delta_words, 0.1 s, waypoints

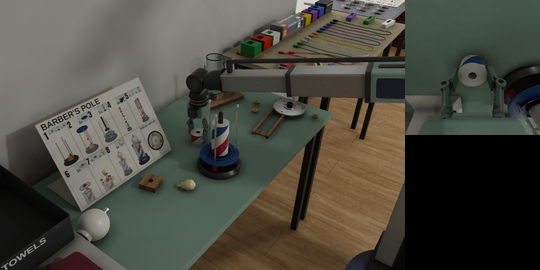R -14 854 1272, 0 100 0, 82 0 -58, 57. Base. Camera 893, 0 56 83, 100 0 0

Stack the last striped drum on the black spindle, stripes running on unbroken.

R up 45 near 1 ccw 1 close 10 B501500500
